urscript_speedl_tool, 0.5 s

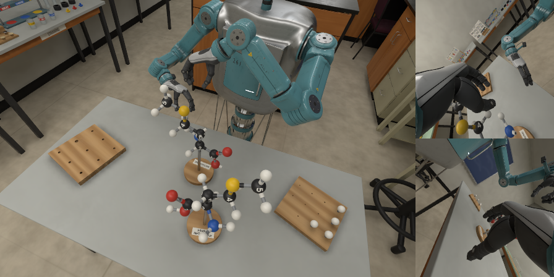R -77 678 743, 20 83 -52, 74 -48 -48, 88, tips 15 -5 125, 24 98 126, 7 98 125. L -12 439 614, -12 99 -6, 92 8 -37, 33, tips 15 -23 124, 24 -71 125, 6 -71 125. Base. Camera 779, 4 77 64, 100 -5 0

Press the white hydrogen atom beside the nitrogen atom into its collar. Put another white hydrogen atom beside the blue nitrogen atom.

speedl(in_tool([-0.056, 0.125, 0.024, 0.36, -0.17, -0.44]), a=5) # right
rq_move(22) # right
set_thumb([0.000, 0.000, 0.000]) # right
set_index([0.000, 0.000, 0.000]) # right
set_middle([0.000, 0.000, 0.000]) # right
speedl(in_tool([-0.110, 0.276, 0.067, 0.37, -0.01, -0.39]), a=5) # left
rq_move(167) # left
set_thumb([0.000, 0.000, 0.000]) # left
set_index([0.000, 0.000, 0.000]) # left
set_middle([0.000, 0.000, 0.000]) # left
set_base([0.000, 0.000, 0.000])
